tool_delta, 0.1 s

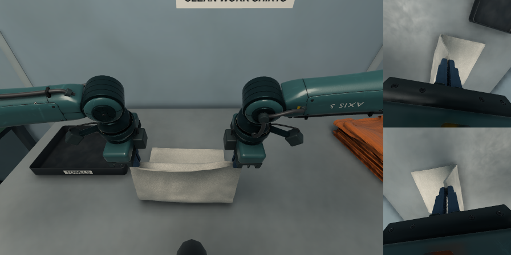R 115 370 308, -1 98 20, 0 20 -98, 5. L -143 370 310, 1 98 20, -1 -20 98, 3. Base. Head 0 40. Camera 1383, 0 64 77, 100 0 0

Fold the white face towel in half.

R500497504500500500501 L500503504500500500502 B500500500
